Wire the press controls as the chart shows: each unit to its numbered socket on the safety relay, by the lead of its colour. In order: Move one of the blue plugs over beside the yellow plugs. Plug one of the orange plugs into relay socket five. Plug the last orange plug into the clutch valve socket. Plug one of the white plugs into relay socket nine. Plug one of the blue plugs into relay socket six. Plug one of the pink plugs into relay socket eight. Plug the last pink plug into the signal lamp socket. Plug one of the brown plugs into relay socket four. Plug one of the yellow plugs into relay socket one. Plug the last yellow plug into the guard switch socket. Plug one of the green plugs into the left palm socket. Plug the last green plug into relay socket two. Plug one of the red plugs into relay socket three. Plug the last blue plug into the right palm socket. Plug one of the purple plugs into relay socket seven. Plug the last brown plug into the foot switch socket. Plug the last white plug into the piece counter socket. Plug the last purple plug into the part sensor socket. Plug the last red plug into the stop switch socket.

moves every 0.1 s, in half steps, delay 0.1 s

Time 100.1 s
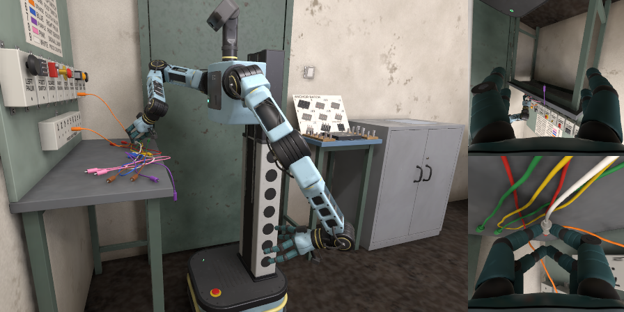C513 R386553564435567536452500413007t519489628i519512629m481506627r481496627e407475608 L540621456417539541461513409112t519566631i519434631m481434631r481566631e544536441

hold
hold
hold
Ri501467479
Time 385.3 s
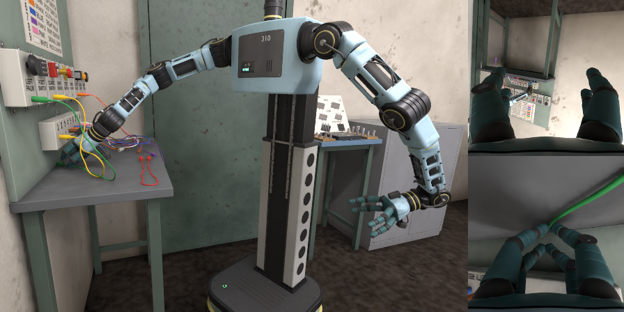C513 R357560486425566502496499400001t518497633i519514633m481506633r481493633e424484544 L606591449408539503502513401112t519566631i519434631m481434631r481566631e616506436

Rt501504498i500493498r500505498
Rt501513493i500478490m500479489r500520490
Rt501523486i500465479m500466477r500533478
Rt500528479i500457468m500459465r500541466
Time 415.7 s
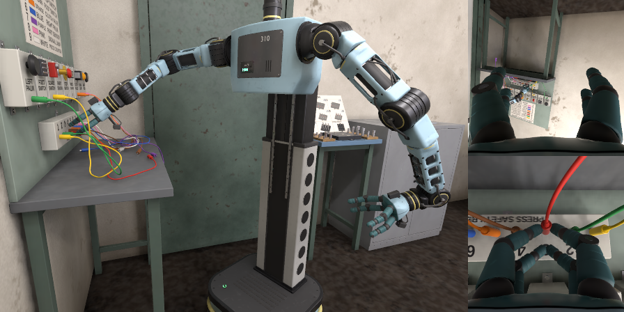C513 R359533498424557470537500407009t518488630i519513631m481506629r481494629e429467577 L606591449408539503502512401112t519566631i519434631m481434631r481566631e616506435

R488498496500500503500i502486494
R494498499497500510500t500508497i502485493r500508496
R500498500494500519500i500487494m500491496r500509496
R504496502492500520500t500505498i500490495m500488494r500512494
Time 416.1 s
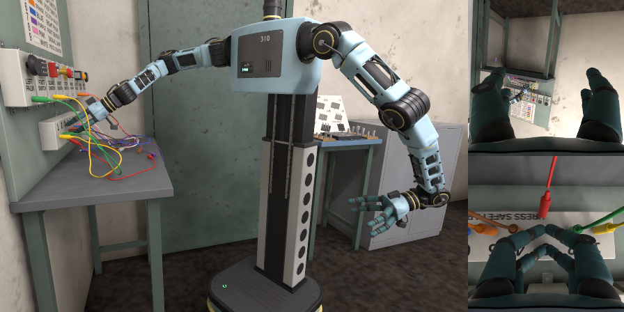C513 R357533498422555469537500407000t518492628i519505628m481506629r481494629e428467576 L606591449408539503502513401112t519566631i519434631m481434631r481566631e616506435

R506496501494500516500t500497503i500506503m500504502r500496502
R503496500497500510500t500499501i500499500m500497499r500502499
R500498500t500505498i500490496m500489495r500511495e498496497
R493498497t500499501i500504501m500503501r500497501e495492493
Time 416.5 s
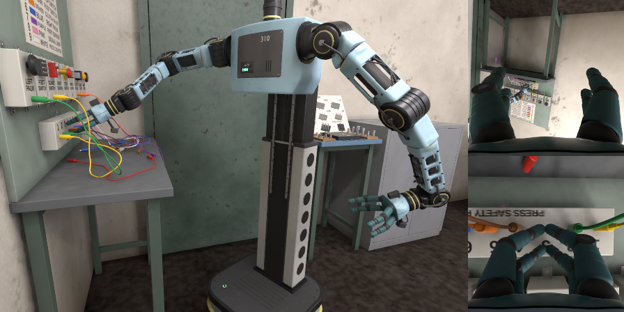C513 R357532498417545468537501407000t518491630i519507629m481507630r481493629e429469576 L606591449408539503502512401112t519566631i519434631m481434631r481566631e616506435

R490498497i500505502r500496502e495494493
R492498499
hold
Rm500502501
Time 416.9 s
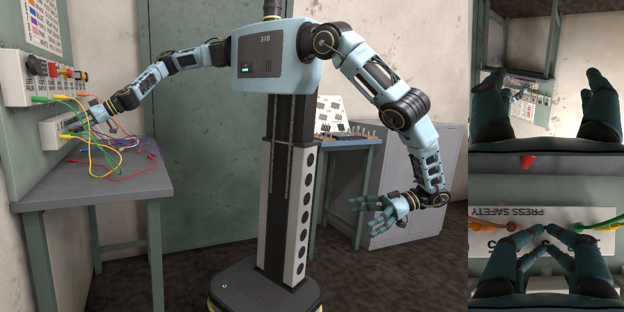C513 R356532497417545467537501407003t518490631i519509630m481509630r481492630e428468575 L606591449408539503502512401112t519566631i519434631m481434631r481566631e616506435

R500500500m500502501r500496502
Rr500495502
Rm500502501r500495502
Rm500502501r500495502
hold
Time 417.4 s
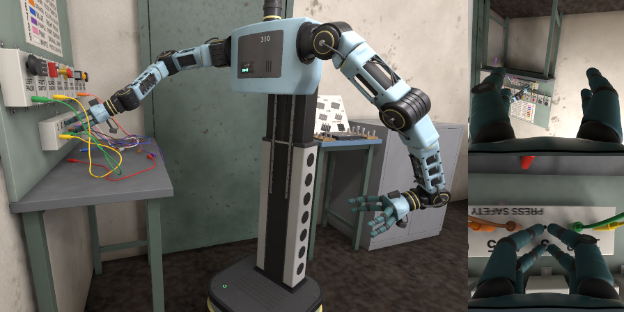C513 R356532497417545467537501407004t518490631i519510631m481510631r481491630e428468575 L606591449408539503502512401112t519566631i519434631m481434631r481566631e616506435

Rt501496500i500504500m500506501r500491502
Rt501489500i500511500m500514500r500482502
R496502501m500516500r500480501
Rt500493500m500510499r500481501
Rm500502499r500484501
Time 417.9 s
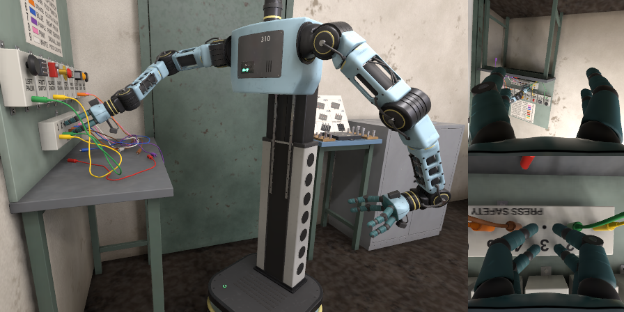C513 R357532497417545467537501407022t519480631i519518631m481523632r481481631e428468575 L606591449408539503502512401112t519566631i519434631m481434631r481566631e616506435

Rm500497499
Rm500497500
Rr500493501
hold
Rr500496502
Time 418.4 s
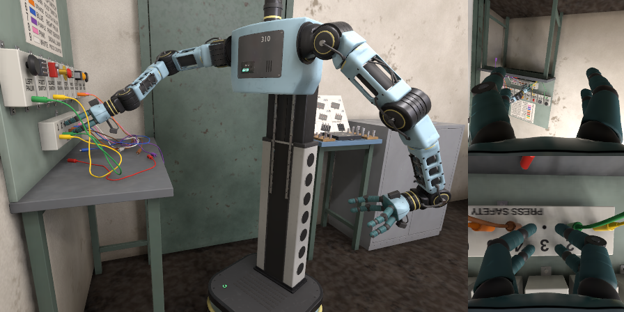C513 R357532497417544468537501407025t519479631i519521631m481521631r481474630e428468575 L606591449408539503502512401112t519566631i519434631m481434631r481566631e616506435

R495500503r500497502
R509496509501502492500
R526492513504504485500r500498502
R545482519507504475500r500502501
R561470523509504471500r500506499
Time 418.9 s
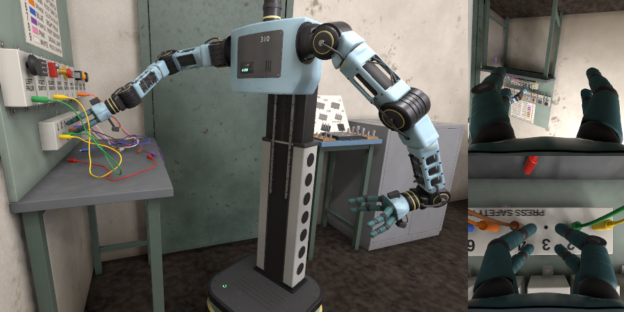C513 R359531498419550470535500406025t519479631i519521631m481521631r481472632e429467577 L606591449408539503502513401112t519566631i519434631m481434631r481566631e616506435

R573452527511504468500
R578438528512502465500r500505498
R561450521509500471500r500503499
R535472512
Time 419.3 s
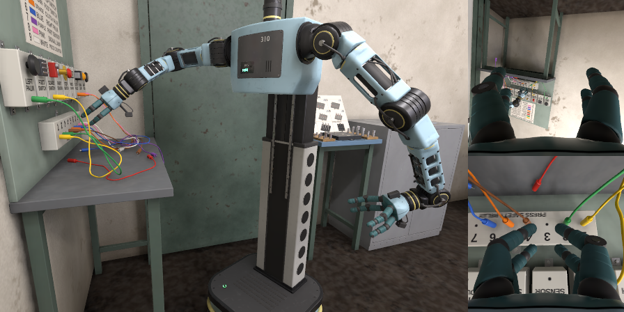C513 R373522504430567475533500406025t519479631i519521631m481521631r481478631e435463586 L606591449408539503502512401112t519566631i519434631m481434631r481566631e616506435

hold
hold
hold
R506538501502504499500
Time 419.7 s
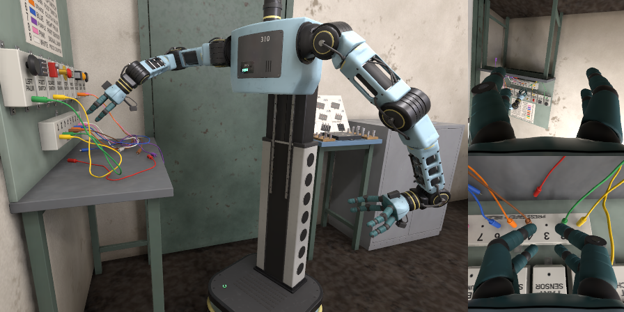C513 R374521504432570476534500406025t519479631i519521631m481521631r481479631e435462587 L606591449408539503502512401112t519566631i519434631m481434631r481566631e616506435

R510576503502510499500
R504604502500516497500
R494606499500520500500
R482604495500524503500
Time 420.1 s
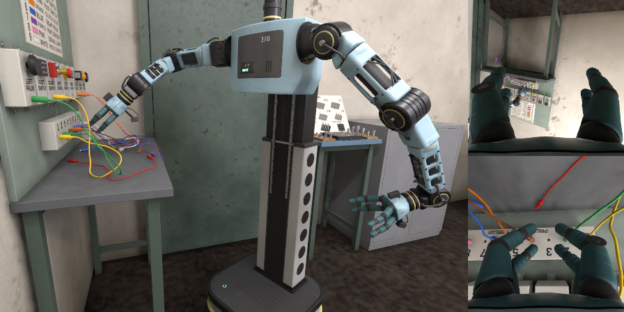C513 R375534505432570481527500404025t519479631i519521631m481521631r481479631e433464583 L606591449408539503502512401112t519566631i519434631m481434631r481566631e616506435

R471596491499526506500e462532422
R461582490499524506500
R452566487499522506500
R446550486499520506500
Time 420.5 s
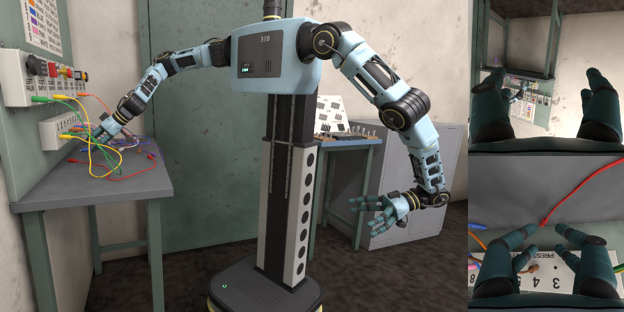C513 R369551503428568491513500401025t519479631i519521631m481521631r481479631e426470571 L606591449408539503502513401112t519566631i519434631m481434631r481566631e616506435

R444538486499518506500
R447526491499514506500
R452518495
R457512498
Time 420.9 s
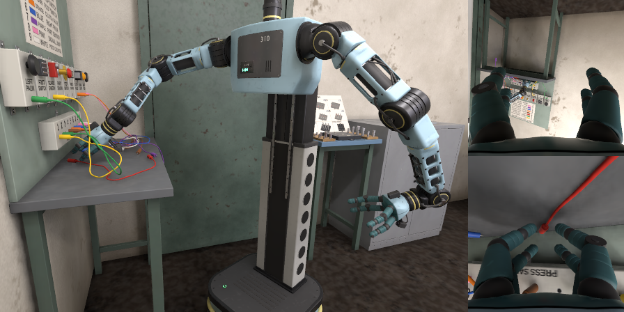C513 R359558501425566498502500400025t519479631i519521631m481521631r481479631e424475560 L606591449408539503502513401112t519566631i519434631m481434631r481566631e616506435

R461508503500502500500
R465506505
R469504507
R475506506499500498500
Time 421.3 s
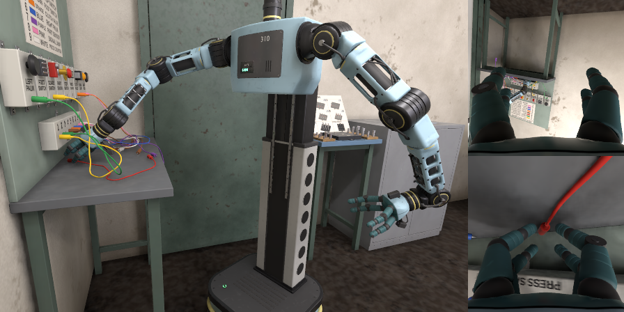C513 R352560501425566499501500400025t519479631i519521631m481521631r481479631e423477555 L606591449408539503502513401112t519566631i519434631m481434631r481566631e616506435

R482508505500500497500
R491508504
hold
hold
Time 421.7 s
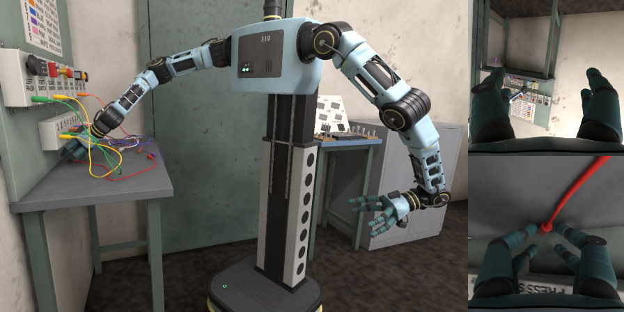C513 R349561502426567499501500400025t518480631i519521631m481521631r481479631e423478553 L606591449408539503502513401112t519566631i519434631m481434631r481566631e616506435

Rt500498501
Ri500501501
R497504502t500504501i500495501m500494500r500505500
R497502502t500505499i500494498m500493498r500506498
Rt500515494i500478491m500478491r500522491
R498502501t500524488i500465480m500466481r500534481
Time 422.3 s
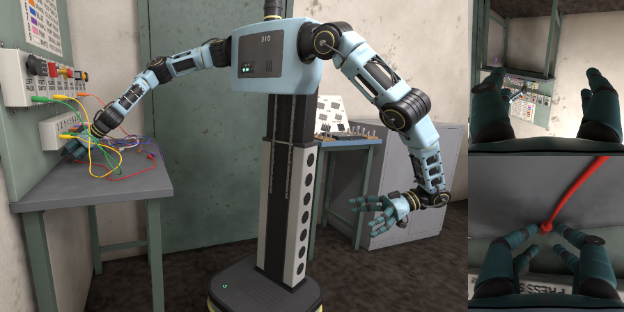C513 R349561502426567499501500400021t518482631i519519631m481518631r481482631e423478553 L606591449408539503502513401112t519566631i519434631m481434631r481566631e616506435

Rt500523488i500465479m500466479r500534479
R503506500t500520490i500471483m500478487r500522487
R503512500t500514494i500478490m500486493r500515493
R501516502t501509497i500486494m500493497r500508497
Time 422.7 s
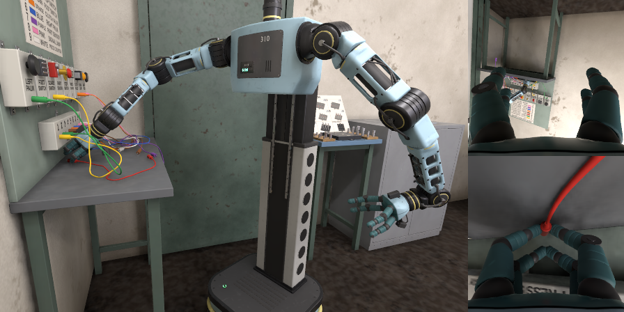C513 R349561502426567499501500400008t518487629i519511628m481505626r481495626e423478553 L606591449408539503502513401112t519566631i519434631m481434631r481566631e616506435

R501520502t501512495i500482492m500488494r500512494
Rt501515493i500479489m500484491r500516491
R501522502t501518492i500475486m500481488r500519488
Rt501520490i500471483m500478486r500522486
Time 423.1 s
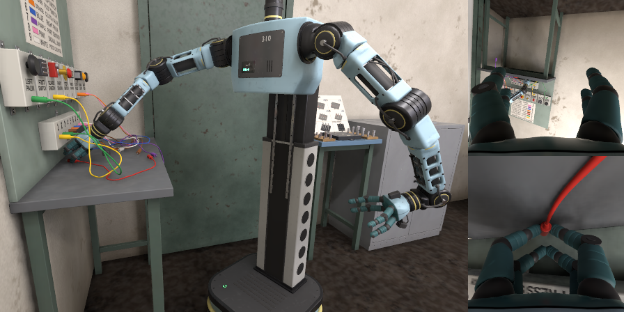C513 R349561502425566499501500400008t518487629i519511628m481505627r481495627e423478553 L607591449408539503502513401112t519566631i519434631m481434631r481566631e616506435

R503520500t501522489i500468480m500475483r500525483
R513508501
R528494502
R550484501500496500500i500469480e500478534
R567476502500492503500
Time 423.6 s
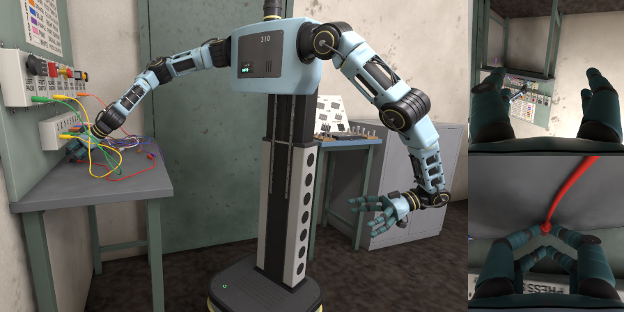C513 R352561502426567499501500400008t518487629i519511628m481505627r481495627e423478554 L606591449408539503502513401112t519566631i519434631m481434631r481566631e616506435

R585464506500486503500
R592454513500478503500
R585434516498472501500
R569416515498466501500
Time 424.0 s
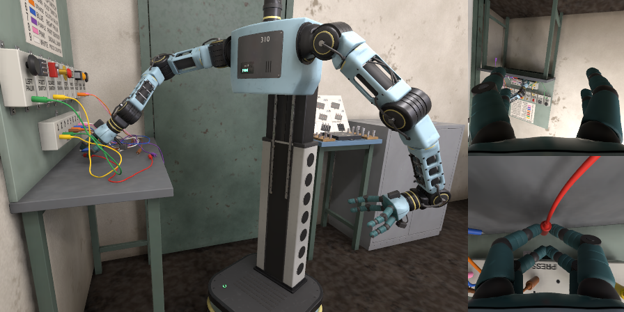C513 R366554503425566492511500401008t519487629i519511628m481505627r481495627e424473564 L606591449408539503502513401112t519566631i519434631m481434631r481566631e616506435

R535402507500464503500
R500402497500468503500
R462432485500478503500
R439466477
